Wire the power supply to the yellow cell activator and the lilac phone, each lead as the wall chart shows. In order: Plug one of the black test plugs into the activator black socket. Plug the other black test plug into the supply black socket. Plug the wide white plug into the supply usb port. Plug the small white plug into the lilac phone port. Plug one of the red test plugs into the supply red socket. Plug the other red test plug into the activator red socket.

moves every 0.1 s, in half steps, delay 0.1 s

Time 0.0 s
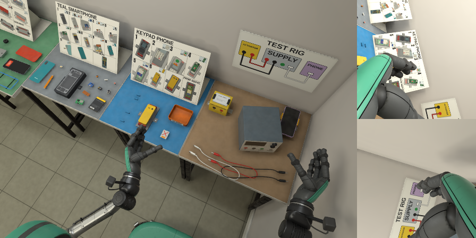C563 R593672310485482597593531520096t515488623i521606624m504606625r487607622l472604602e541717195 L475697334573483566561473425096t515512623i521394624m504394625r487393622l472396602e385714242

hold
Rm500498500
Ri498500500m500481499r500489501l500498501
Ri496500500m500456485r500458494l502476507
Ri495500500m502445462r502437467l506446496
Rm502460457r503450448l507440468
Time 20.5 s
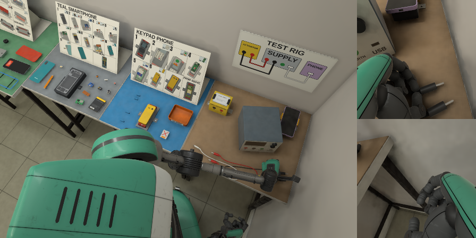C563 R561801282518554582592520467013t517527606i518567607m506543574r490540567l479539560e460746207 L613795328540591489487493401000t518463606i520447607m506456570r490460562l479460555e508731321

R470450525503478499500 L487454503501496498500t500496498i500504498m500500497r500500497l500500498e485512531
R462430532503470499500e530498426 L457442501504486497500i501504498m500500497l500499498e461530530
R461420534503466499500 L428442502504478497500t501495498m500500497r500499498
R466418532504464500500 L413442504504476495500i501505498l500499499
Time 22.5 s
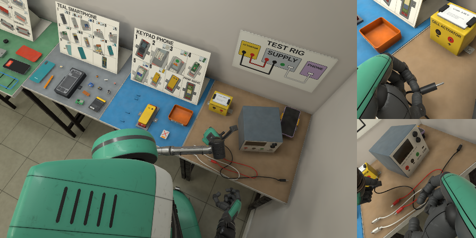C563 R541754300460548578591519536013t517527606i518567607m506543574r490540567l479539560e495744181 L544777369543588520565485426000t518462606i519447608m506455563r490457556l478458551e457748339

L466514570496462500500m500500502r500500502l501501502e510498507
L466516570496464500500m500500503r500501503
L470516570496468500500i501503498
L484518564497476501500l500500501
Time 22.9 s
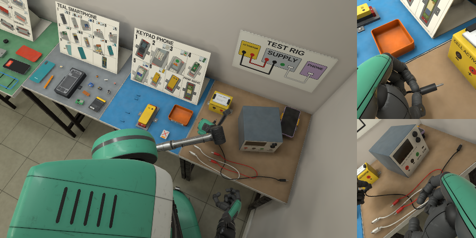C563 R541754300460548578591519536013t517527606i518567607m506543574r490540567l479539560e495744181 L536781384536589528583483447000t517463606i519447608m506455565r490458558l479459552e458748340

L499520553499486502500
L507516539500494500500t500496498i500504498r500500499
L507510526t501495498m500500499r500499499l500500499
L505504512m500500498r500499498
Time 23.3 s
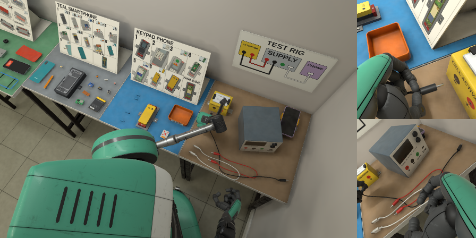C563 R541754300460548578591519536013t517527606i518567607m506543574r490540567l479539560e495744181 L535785396532590530589483458000t517462606i519447608m506455566r490458559l478459553e463747342

Lt501497499i501503499
Lm500500501r499500500
Lr500501501l501500501
Lr500501502
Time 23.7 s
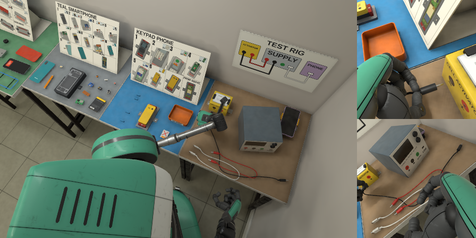C563 R541754300460548578591519536013t517527606i518567607m506543574r490540567l479539560e495744181 L536786397532590530589482457000t518462607i519447608m507455564r490458557l478459552e464746343

L503500504505500498500
L509500513514498494500
L510502516517498493500
L506502510
